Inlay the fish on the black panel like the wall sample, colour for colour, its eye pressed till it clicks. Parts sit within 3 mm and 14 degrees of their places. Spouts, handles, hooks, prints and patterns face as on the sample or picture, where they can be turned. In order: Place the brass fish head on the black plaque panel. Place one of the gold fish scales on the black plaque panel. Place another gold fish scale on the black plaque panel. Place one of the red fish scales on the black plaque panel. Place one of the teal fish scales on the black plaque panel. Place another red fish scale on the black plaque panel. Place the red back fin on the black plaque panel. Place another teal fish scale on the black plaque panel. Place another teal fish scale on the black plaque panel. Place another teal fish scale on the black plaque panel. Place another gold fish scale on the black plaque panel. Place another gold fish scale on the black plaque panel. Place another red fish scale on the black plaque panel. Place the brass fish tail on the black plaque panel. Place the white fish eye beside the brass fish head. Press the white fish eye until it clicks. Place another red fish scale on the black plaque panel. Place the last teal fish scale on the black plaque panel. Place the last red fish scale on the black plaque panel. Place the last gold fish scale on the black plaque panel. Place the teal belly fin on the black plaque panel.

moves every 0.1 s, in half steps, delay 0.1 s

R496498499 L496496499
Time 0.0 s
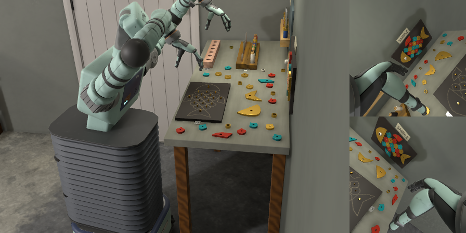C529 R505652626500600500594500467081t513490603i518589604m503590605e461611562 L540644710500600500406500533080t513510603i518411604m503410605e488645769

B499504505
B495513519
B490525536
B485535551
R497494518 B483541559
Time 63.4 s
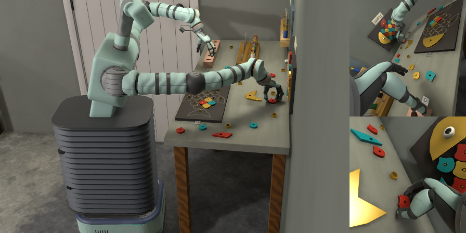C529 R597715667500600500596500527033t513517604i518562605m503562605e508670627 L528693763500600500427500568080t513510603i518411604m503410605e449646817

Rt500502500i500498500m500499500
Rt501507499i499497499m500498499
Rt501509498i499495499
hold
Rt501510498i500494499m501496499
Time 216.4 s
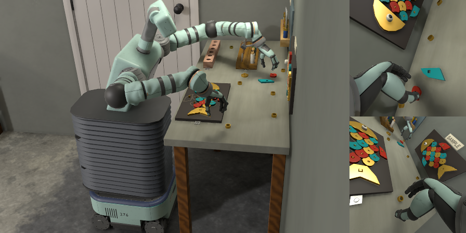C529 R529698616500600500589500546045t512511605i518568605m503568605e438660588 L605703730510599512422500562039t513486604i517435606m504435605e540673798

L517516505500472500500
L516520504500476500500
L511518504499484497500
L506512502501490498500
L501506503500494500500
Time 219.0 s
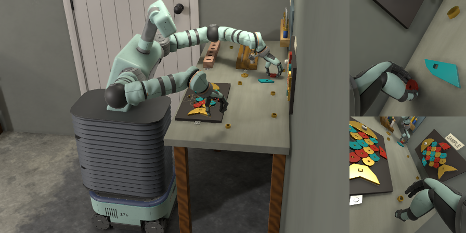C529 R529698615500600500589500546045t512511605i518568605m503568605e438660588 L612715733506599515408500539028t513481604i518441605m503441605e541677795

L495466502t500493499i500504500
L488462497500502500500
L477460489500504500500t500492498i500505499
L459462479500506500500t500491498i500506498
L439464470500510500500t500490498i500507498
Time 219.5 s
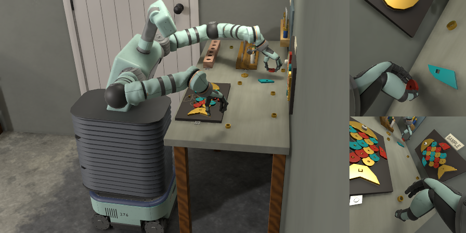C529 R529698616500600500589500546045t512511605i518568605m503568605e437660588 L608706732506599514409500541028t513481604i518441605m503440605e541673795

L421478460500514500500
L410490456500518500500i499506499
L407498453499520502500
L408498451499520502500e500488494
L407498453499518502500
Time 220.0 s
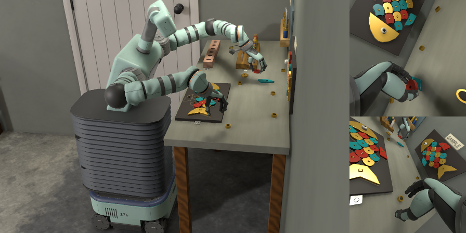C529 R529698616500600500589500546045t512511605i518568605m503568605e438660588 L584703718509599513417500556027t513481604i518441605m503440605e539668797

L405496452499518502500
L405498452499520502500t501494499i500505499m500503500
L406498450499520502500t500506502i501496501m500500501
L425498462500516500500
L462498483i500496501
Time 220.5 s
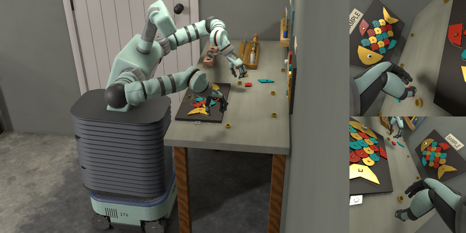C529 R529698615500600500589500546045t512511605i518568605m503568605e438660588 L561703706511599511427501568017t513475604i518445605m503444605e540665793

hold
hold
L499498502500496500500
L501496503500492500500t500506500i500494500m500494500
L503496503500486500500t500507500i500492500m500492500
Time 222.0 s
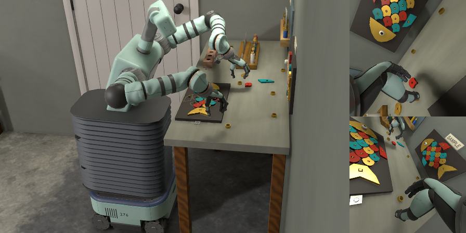C529 R529698615500600500589500546045t512511605i518568605m503568605e438660588 L565703707502599516401500513038t513485605i518435605m503435605e539654780

L512498507500464500500
L512498507500464500500
L512498507500462500500
L512496507498462499500
L514496508498462499500
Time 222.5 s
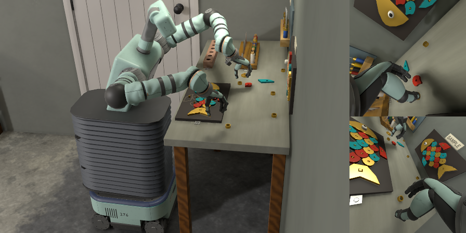C529 R529698615500600500589500546045t512511605i518568605m503568605e438660588 L569703708496599515403500477038t513485605i518435605m503435605e537649771

L512498507500464500500
L512496507501464498500
L514496508501462498500
L512496507500462500500
L512498507500464500500
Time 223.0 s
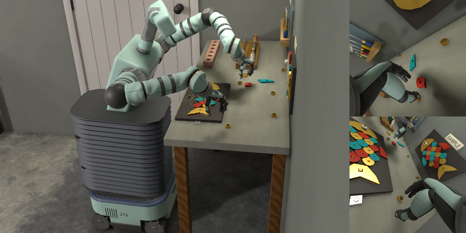C529 R529698615500600500589500546045t512511605i518568605m503568605e438660588 L573703709491599513417500444038t513485605i518435605m503435605e535645762

L512498507500464500500
L512498507500464500500
L512498507498464499500
L512504507501462498500
L512512507501464498500
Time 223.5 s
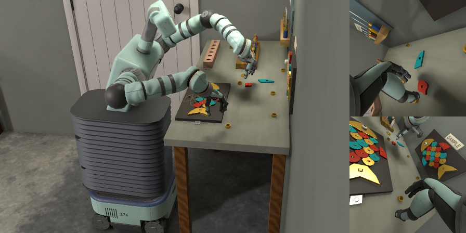C529 R529698615500600500589500546045t512511605i518568605m503568605e438660588 L577704711487599509442499418038t513485605i518435605m503435605e533645753

L510518506500470500500
L506520507500476500500
L504516506500484500500
L500510504498492499500
L499504504499496497500
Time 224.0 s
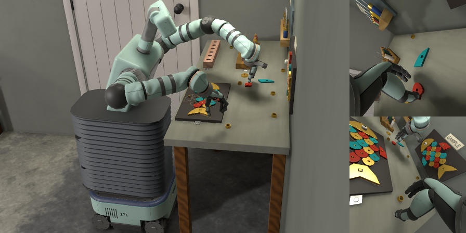C529 R529698615500600500589500546045t512511605i518568605m503568605e438660588 L580709711485599506463500407038t513485605i518435605m503435605e532650746

hold
L499498504500500500500
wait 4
L497496503
hold
hold
L493506506
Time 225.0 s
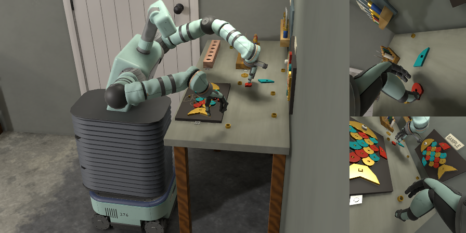C529 R529698615500600500589500546045t512511605i518568605m503568605e438660588 L580709712486599505464500407038t513485605i518435605m503435605e533650746

L491516507500502500500
L491520505
L494520504t500495500i500503500m500503500
L496516505t500493500i500505500m500505500
L497512503m500505500
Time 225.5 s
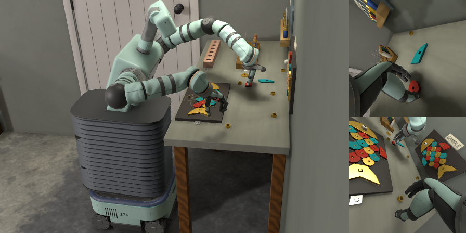C529 R529698615500600500589500546045t512511605i518568605m503568605e438660588 L579714712485599506463500407036t513485605i518436605m503436605e534651747

L497506503500500500500t500500499i500505500m500505500
Lt500497499i500501500m500501500
Lt501492498i500503499m500501499
Lt501488498i500505499m500501499
Li500506499m500503499
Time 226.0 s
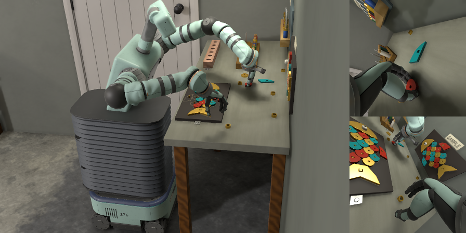C529 R529698615500600500589500546045t512511605i518568605m503568605e438660588 L578716713486599506463500407028t513480604i518439605m503440605e534652747

Lt500492498
hold
L497500501
L497494501
L497484501
L499472502t500493499i500505499
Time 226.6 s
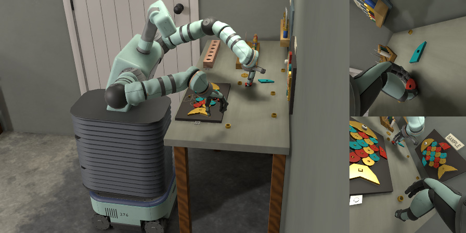C529 R529698615500600500589500546045t512511605i518568605m503568605e438660588 L578715712485599506463500407027t513479604i518439605m503439605e534652747

L497466503t500495499i500504499m501503499
L493464502500506500500
L492462499500512500500t500493499
L484462496500522500500t500492498
L477464493500530500500t500490498i499505499
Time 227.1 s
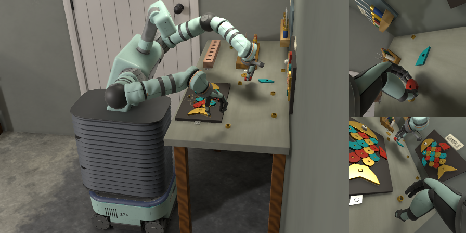C529 R529698615500600500589500546045t512511605i518568605m503568605e438660588 L577707712486599507457500410027t513480604i518440605m504440605e532647748

L470476488500534500500m500503499e502490522
L465490486500536500500t501491498e505496521
L461498485499536502500
L462498483499534502500
L462496483500534500500
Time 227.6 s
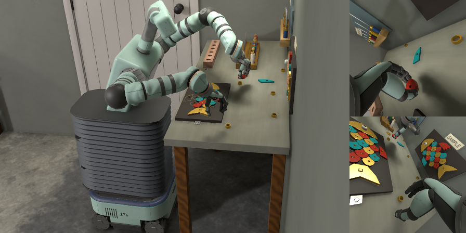C529 R529698615500600500589500546045t512511605i518568605m503568605e438660588 L569703708489599511430500429027t513479604i518440605m504439605e531642754

L461496485500536500500
L461498485499536502500
L463498485499534502500
L463498485499534502500
L463496485500536500500e511514511
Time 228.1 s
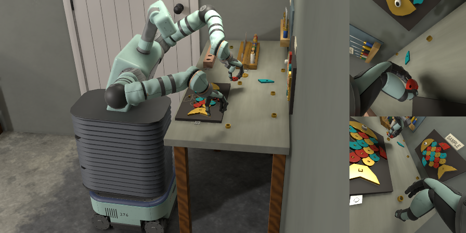C529 R529698615500600500589500546045t512511605i518568605m503568605e438660588 L559703703493599514410500457027t513479604i518440605m504439605e531640758

L461496485500536500500
L461498485499534502500
L464498483499534502500
L464496483500536500500
L461496485500536500500
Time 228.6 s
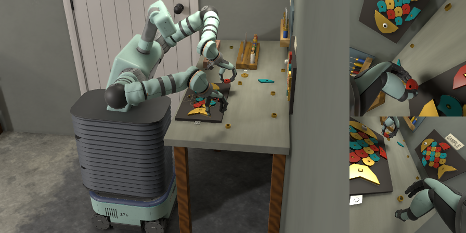C529 R529698615500600500589500546045t512511605i518568605m503568605e438660588 L549703698498599516401500490027t513479604i518440605m504439605e533642761

L461496485499534502500
L461498485499534502500e513522505
L461498485498536499500e515526506
L463498485498536499500e513524505
L463496485499536502500e512524503
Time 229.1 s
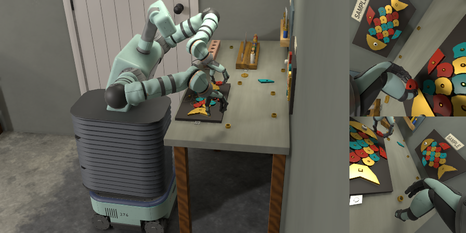C529 R529698615500600500589500546045t512511605i518568605m503568605e438660588 L538703693504599515403500524027t513479604i518440605m504439605e535646763

L463496485499534502500e513526501
L463496485500534500500e513528499
L461498485500536500500
L461498485500536500500
L463496485500536500500
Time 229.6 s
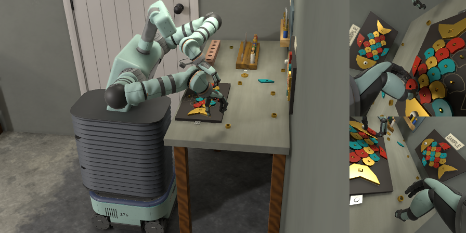C529 R529698615500600500589500546045t512511605i518568605m503568605e438660588 L528703688509599513417500555027t513479604i518440605m504439605e538651762

L462498487499536502500
L463498485499534502500
L461496485500534500500
L461496485500536500500
L463498485499536502500
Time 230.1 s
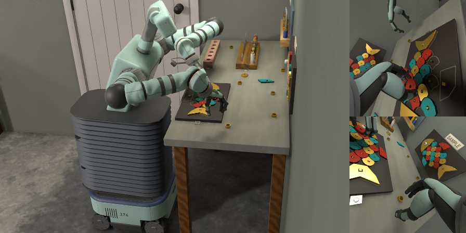C529 R529698615500600500589500546045t512511605i518568605m503568605e438660588 L518703683513599510440500580027t513479604i518440605m504439605e540657761

L470508488499534502500e513552494
L475516492498532499500
L483516495498526499500
L490510498500516500500
L494504500
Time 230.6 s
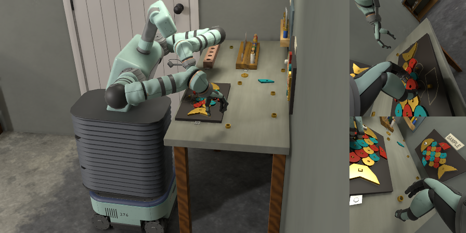C529 R529698615500600500589500546045t512511605i518568605m503568605e438660588 L512706680514599505465500594027t513479604i518440605m504439605e542668759

hold
hold
L499496504
hold
hold
hold
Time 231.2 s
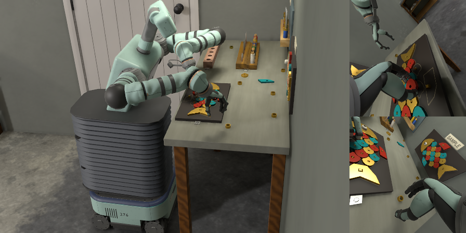C529 R529698615500600500589500546045t512511605i518568605m503568605e438660588 L512707680514599505466500594027t513479604i518440605m504439605e542669759

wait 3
L497502503500508500500
L496508505500516500500
L498508506
L499506504
hold
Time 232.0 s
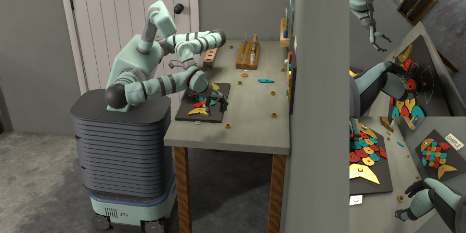C529 R529698615500600500589500546045t512511605i518568605m503568605e438660588 L511709680515599504473500596027t513479604i518440605m504439605e543672760

L497500501t500494499i500504500
Lt500498500i500501500m500501500
Lt500501500i500499500m500499500
Lt500501500m500498500
Lt500502500i500498500m500498500
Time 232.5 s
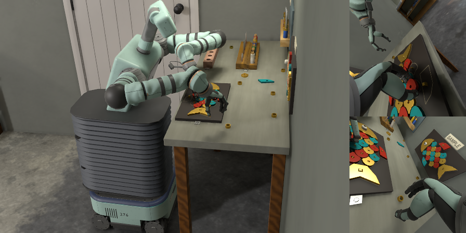C529 R529698615500600500589500546045t512511605i518568605m503568605e438660588 L511710680515599505473500596029t513481605i518439605m503439605e543673760

Lt500504500i500498500m500498500
Li500499500
hold
hold
L497492503t500501500
L499486504i500499500
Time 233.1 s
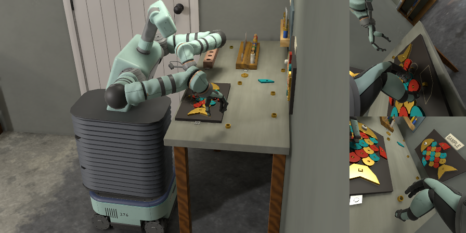C529 R529698615500600500589500546045t512511605i518568605m503568605e438660588 L511710680515599505473500596035t513484604i518437605m503437605e543673760

L505476509
L512470518500498500500t500503500i500497500m500497500
L522466530499494504500t500505500i500496500m500495500
L536462544497490507500i500496500
L553464562497486507500e504506583
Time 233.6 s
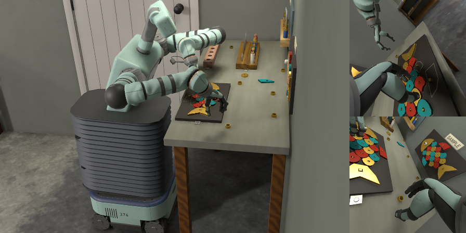C529 R529698615500600500589500546045t512511605i518568605m503568605e438660588 L514704684513599504471500596040t512487604i518434605m503434605e543669765

L564470572497484507500
L566482578496484509500
L568492578496482509500
L568498578497482507500
L567498576498482506500
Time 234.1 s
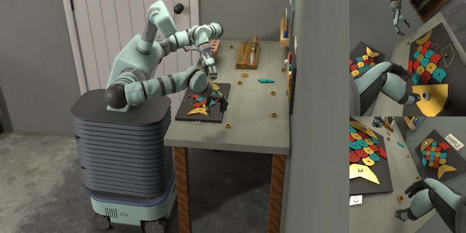C529 R529698615500600500589500546045t512511605i518568605m503568605e438660588 L531698703504600502457500590045t512489604i518432605m503432605e542672792

L569498577498482506500
L565498575499484504500
L554498564500486500500e473516552
L542496551501488498500
L528496533500492500500
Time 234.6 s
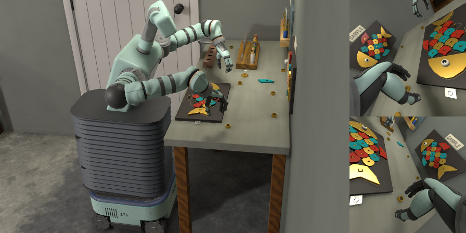C529 R529698616500600500589500546045t512511605i518568605m503568605e438660588 L549698722500600500444500583045t512489604i518432605m503432605e533676813

L516498519500496500500
L507498509
hold
L497496501
hold
hold
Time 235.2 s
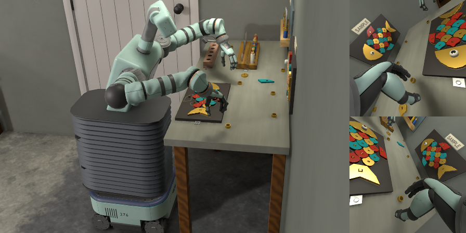C529 R529698616500600500589500546045t512511605i518568605m503568605e438660588 L554698727500600500441500580045t512489604i518432605m503432605e531676817

hold
hold
hold
L498498499
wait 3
Le498490499
Le491470505
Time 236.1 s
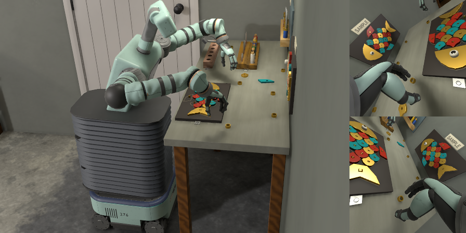C529 R529698616500600500589500546045t512511605i518568605m503568605e438660588 L554698727500600500441500580045t512489604i518432605m503432605e531676816

Le487456506
Le485450505
Le486454503
Le491466501
hold
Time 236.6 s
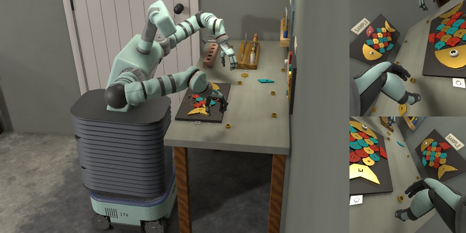C529 R529698615500600500589500546045t512511605i518568605m503568605e438660588 L554698727500600500441500580045t512489604i518432605m503432605e527665818

hold
hold
L507498505t500497500i500502500m500502500
L513500510t500496500m500501500
L527504519t501492499i500504500m500502500
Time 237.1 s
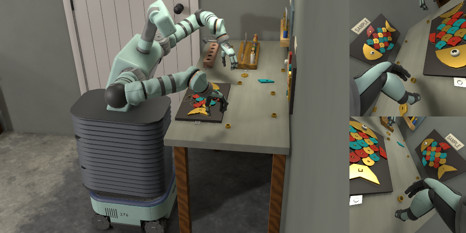C529 R529698615500600500589500546045t512511605i518568605m503568605e438660588 L556698728500600500441500580042t513487604i518433605m503433605e526663819

L541508527500502500500t500499500i500501500m500501500
L557514535500504500500m500502500
L567520542501506498500
L561530537t500502500
L547538529501502498500
